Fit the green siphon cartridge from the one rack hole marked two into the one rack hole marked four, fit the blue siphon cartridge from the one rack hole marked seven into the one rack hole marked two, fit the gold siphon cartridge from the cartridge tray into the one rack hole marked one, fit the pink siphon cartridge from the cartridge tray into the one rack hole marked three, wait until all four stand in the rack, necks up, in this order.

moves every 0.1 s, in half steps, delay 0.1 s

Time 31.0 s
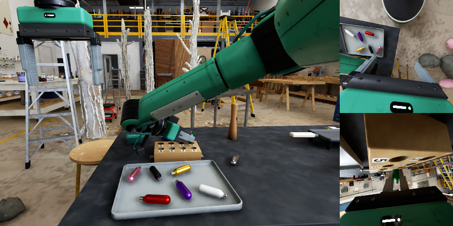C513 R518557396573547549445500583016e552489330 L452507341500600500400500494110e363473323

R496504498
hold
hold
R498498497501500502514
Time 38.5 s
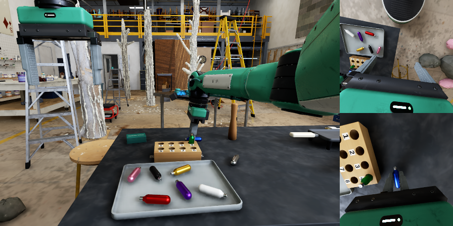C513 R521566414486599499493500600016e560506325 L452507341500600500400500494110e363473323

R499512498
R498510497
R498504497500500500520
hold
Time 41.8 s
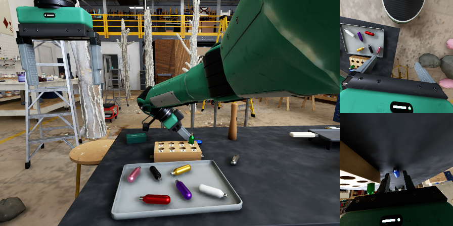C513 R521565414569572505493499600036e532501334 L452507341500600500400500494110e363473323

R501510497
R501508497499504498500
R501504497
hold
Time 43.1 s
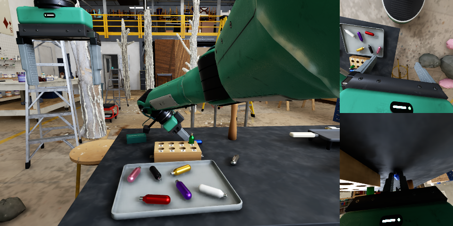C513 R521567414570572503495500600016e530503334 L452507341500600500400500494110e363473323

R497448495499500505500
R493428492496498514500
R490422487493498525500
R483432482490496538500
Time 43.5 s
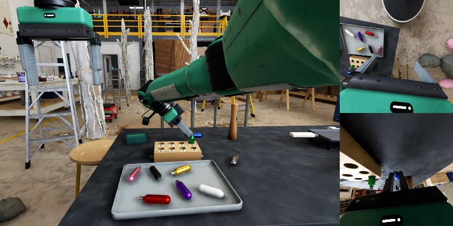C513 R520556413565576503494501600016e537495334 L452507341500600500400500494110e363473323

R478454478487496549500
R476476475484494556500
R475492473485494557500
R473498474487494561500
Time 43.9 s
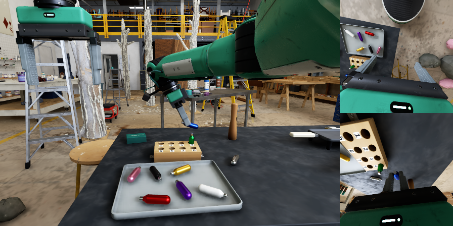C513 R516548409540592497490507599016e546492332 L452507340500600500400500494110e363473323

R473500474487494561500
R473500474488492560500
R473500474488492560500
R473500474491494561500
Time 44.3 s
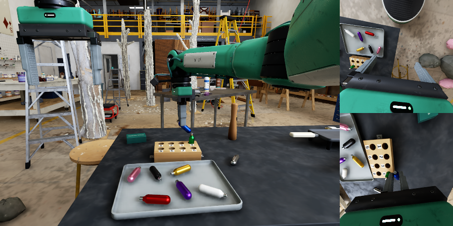C513 R511548404499599489481511598016e557496328 L452507341500600500400500494110e363473323

R473500474491494561500
R473500474491494561500
R474500476493494560500
R475498477496496553500
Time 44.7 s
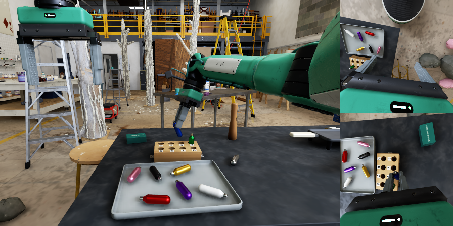C513 R505548399454586481471506596016e566508321 L452507341500600500400500494110e363473323

R482498480496496541500
R487498485498498529500
R491502492497498515500
R495504496499500505500
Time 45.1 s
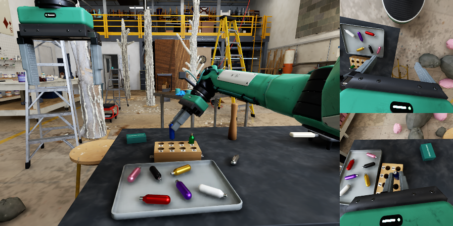C513 R501548396433570478469500595016e568514319 L452507341500600500400500494110e363473323

hold
hold
hold
R500500496
R498504492502500499500
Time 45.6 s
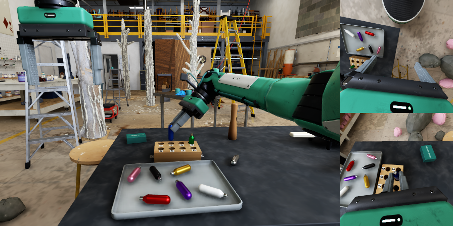C513 R501549396432569477468500595016e568515319 L452507341500600500400500494110e363473323

R498508492
R499508494
R498508497
R498510497
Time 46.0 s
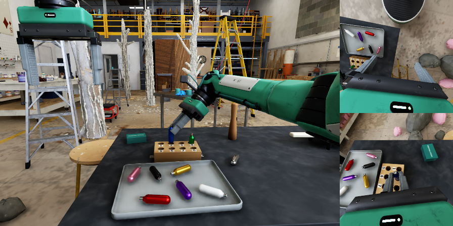C513 R501551395432570478469500595016e569516318 L452507341500600500400500494110e363473323

R498510497
R499508498
R499508498
R498510497
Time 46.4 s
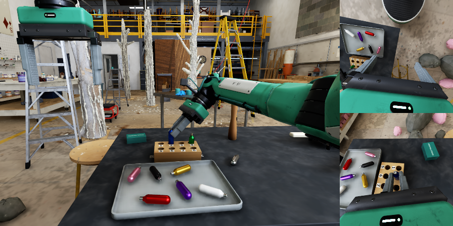C513 R501554395432570478468500595016e568517318 L452507341500600500400500494110e363473323

R498510497
R499508498
R499508498
R498510497
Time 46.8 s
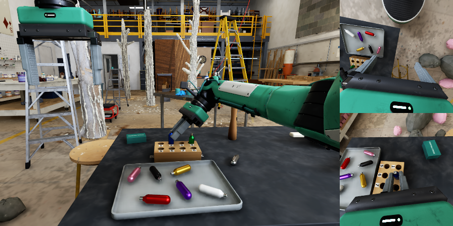C513 R501556395432570478468500595016e568518317 L452507341500600500400500494110e363473323

R498510497
R499508498
R499506498
hold
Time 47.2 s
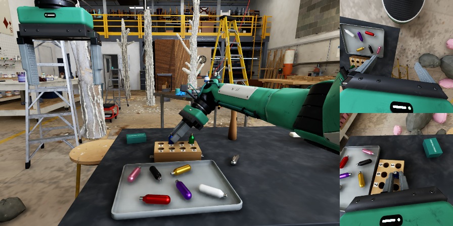C513 R501558395432570478468500595016e568519317 L452507341500600500400500494110e363473323

hold
R498498497499500498515
R498496497499500498507
hold
hold
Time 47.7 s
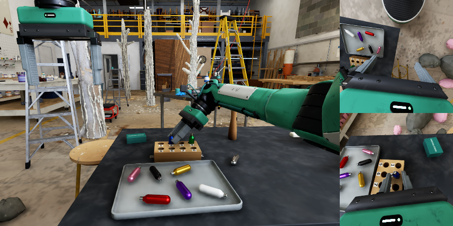C513 R501558395432570477468500595023e568518317 L452507341500600500400500494110e363473323

hold
hold
hold
R499484498 L507506500502490496460e499488498
R500466496 L517514506503478494460e501478497
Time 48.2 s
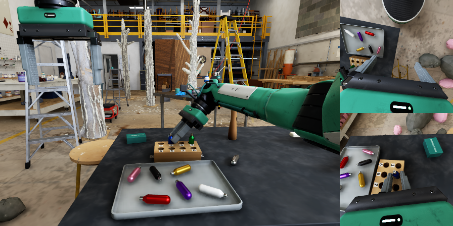C513 R501558395432570477468500595023e568518317 L452507341500600500400500494110e363472323

R501438495 L537526511506460487460e510488501
R507416492 L551540517508442482460e516514507
R528398484 L564550523508430474472e520534511
R552400470 L571554526506424471500
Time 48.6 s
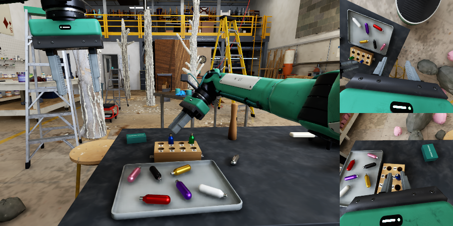C513 R503545394432570477469500595023e572512317 L461514344509599506408511462036e366472324

R582418455 L575556526504420467500
R603442443 L577556525501420465500
R615470439 L575556526497422463500
R616488438 L575556526495424459500
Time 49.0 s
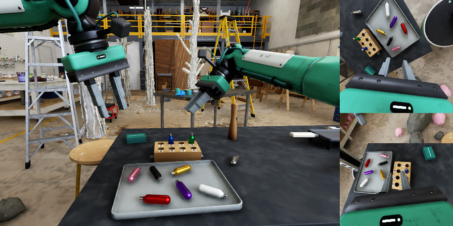C513 R521530385432570478469500595023e587507306 L477525350525595517447529420036e372482327

R616498438500498500500 L573556527491426457500
R616498438 L573558527488426456500
R608498443 L572556525485428453500
R598498446 L575556526481430451500
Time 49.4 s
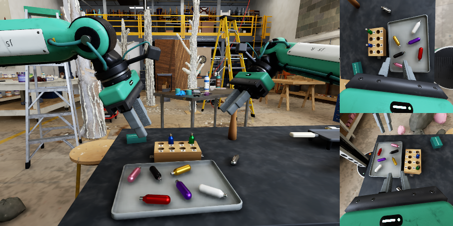C513 R545529373432570478468500595023e600506291 L492537356540587528504529404036e379497328

R573500458 L570556525479436452500
R545498474 L561554522482444457500
R521498488 L546552515486458467500
L528546509491474477500
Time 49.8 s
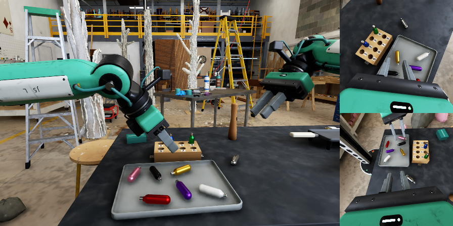C513 R559530366432570478468500595023e604504285 L505548361551578535546509412036e385511326

L512534505496488489500
L504522500
hold
hold
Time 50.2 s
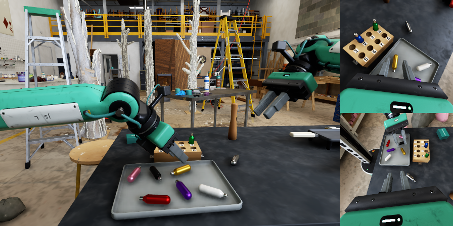C513 R559530366432570477468500595023e604504285 L509556362555575538557500418036e388520323

hold
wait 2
L496498498
L495496496
R496498498 L495496496
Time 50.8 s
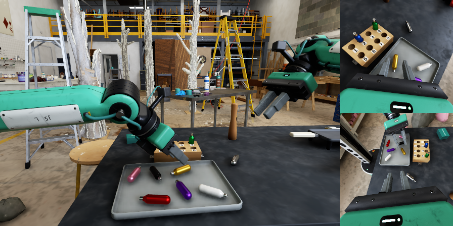C513 R559530366432570477468500595023e604504285 L509556362555574538557500418036e387520323

hold
hold
hold
L496506498
L496516498
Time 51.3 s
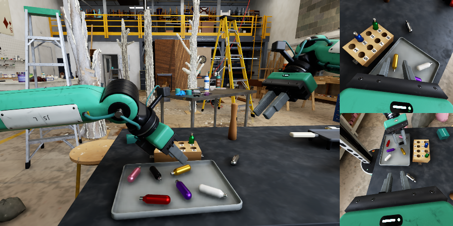C513 R559530366432570477468500595023e604504285 L508556362555574538557500418036e387521323

L496532498499502498500
L496540498
L496534498
L496522498502500499500
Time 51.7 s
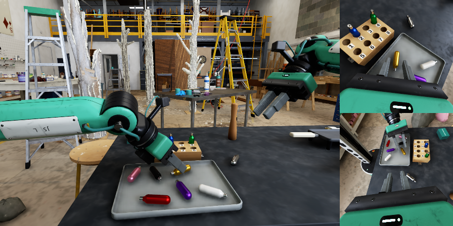C513 R559530366432570477468500595023e604504285 L508564362556574537556499417036e386525321

L499510498
L498504497
hold
L496498498500500500464
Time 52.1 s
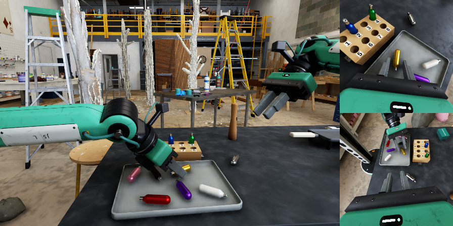C513 R559530366432570477468500595023e604504285 L508565362556574538556500417036e386526321

hold
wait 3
L499496498
hold
hold
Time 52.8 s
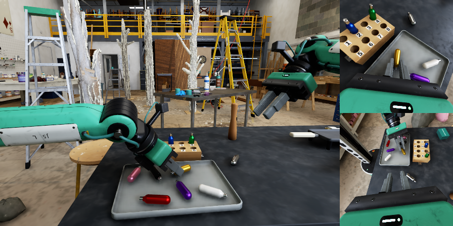C513 R559530366432570477468500595023e604504285 L508565362556574538556500417016e386526321

hold
hold
hold
L501498497
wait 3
L496486498
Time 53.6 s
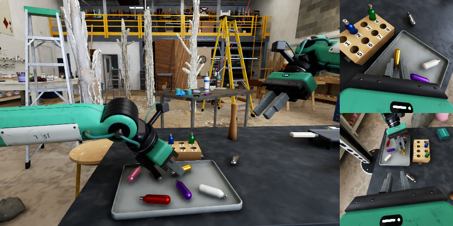C513 R559530366432570477468500595023e604504285 L508565362556574538556500417016e387526321

L497470499
L497446502505506504500
L496428505511514507500
L492422514525528516500
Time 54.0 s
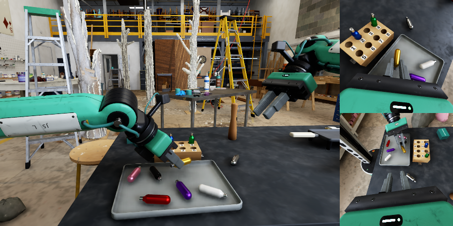C513 R559530366432570477468500595023e604504285 L508558363556574538554503416016e386523322

L488436523536540523500
L485460530545552530500e492424518
L483480531549558534500e492430514
L482492533552560535500e494438510
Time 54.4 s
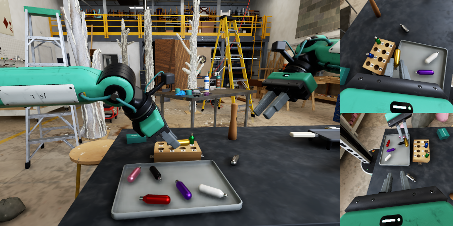C513 R559530366432570477468500595023e604504285 L506547368554573541522534409016e385508326

L484496532550560536500
L482496533551560537500
L481498532551560540500
L481498532552560542500
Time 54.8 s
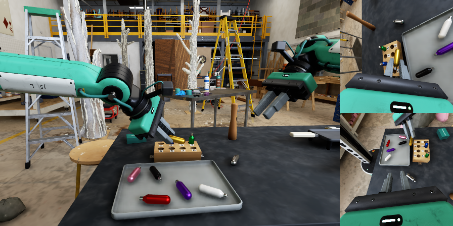C513 R559530366432570477468500595023e604504285 L502547376553572545466567433016e384493328

L484498532551560540500
L484496532551558540500
L484496532550558543500
L481498532550558543500
